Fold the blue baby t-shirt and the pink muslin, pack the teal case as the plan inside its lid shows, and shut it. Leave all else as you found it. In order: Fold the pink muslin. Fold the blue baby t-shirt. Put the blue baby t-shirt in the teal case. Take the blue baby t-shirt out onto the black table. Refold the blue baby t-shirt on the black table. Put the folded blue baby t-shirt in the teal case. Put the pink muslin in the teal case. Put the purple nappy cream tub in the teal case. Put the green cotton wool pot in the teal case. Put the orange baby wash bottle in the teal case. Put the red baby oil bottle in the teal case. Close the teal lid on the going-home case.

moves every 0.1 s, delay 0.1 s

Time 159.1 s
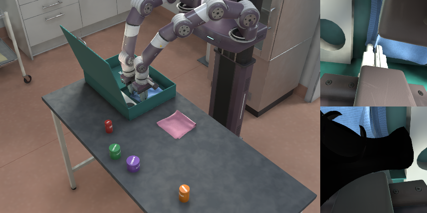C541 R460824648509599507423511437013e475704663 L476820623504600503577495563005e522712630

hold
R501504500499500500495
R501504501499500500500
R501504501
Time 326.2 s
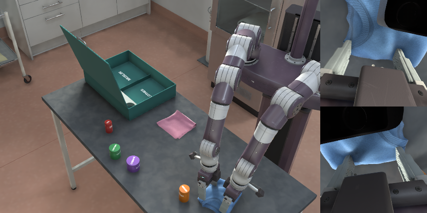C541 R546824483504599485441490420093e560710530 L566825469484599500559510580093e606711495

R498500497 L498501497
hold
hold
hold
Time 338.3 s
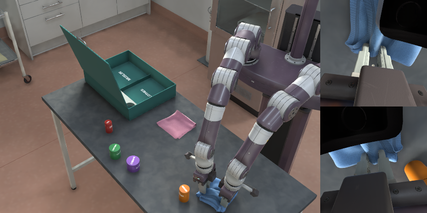C541 R543824487507600494441500419020e557714531 L564826472493600506560500580020e604716497

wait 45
R501502501501500500508 L501501501500500500508
hold
hold
hold
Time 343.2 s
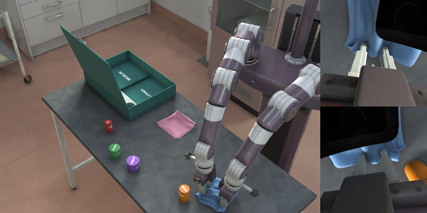C541 R543825487508600495441500419028e557714530 L564826472492600506560500580028e604716497

R501502502500500501508 L501500501499500499508
hold
R501502502500500500508 L501500501500500500508
hold
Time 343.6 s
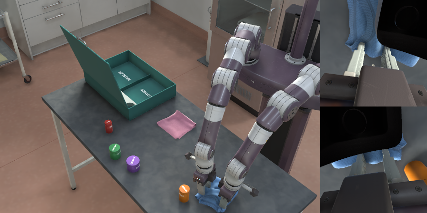C541 R543825487507600495441500419043e558714530 L564826472493600505560500580044e604716497

R501501502500500500509 L501500501500500500508
hold
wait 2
L501500501
hold
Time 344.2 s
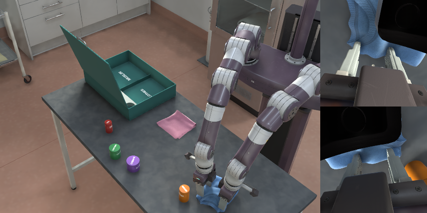C541 R543825487507600494441500419052e557714530 L564826472493600505560500580051e604716497

hold
hold
L501500501
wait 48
R501497502 L501496501
R501493502 L501492501
R501488501 L501488501
R502485501500500500508 L501484501500500500509
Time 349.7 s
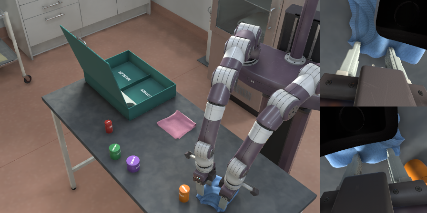C541 R543822487507600495441500419052e557711530 L564824472493600505560500580052e604713497

R505484503499500499500 L503484504501500501500
R508486505499500498505 L505486507501500502511
R508489505499500498500 L506490507501500502500
R506492503 L504492505501500502500
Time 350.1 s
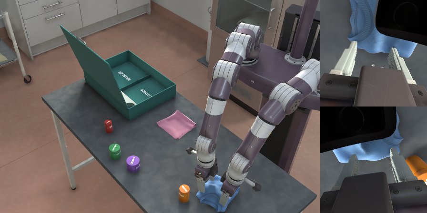C541 R546817488509599493441500419064e558704531 L565818474491599506560501580064e604705497

R504496502
hold
hold
hold
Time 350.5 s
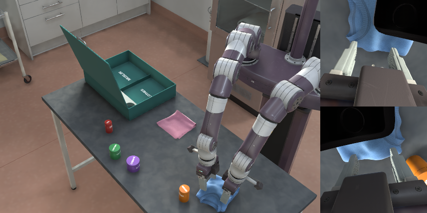C541 R546816488509599493441500419064e558703531 L566818474490599507560500580064e605704497

R501502502 L501504502500500500497
R502506504 L502509504500500500497
R503510505 L503515506
R503512505 L503518506
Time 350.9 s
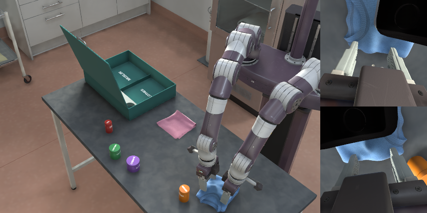C541 R547819489509599493441500419064e558705531 L566821475490599507560500580061e604707497

R502514505 L502517505
R501514503 L501512502
R501511501499500500497 L501505501
R501508502499500500496
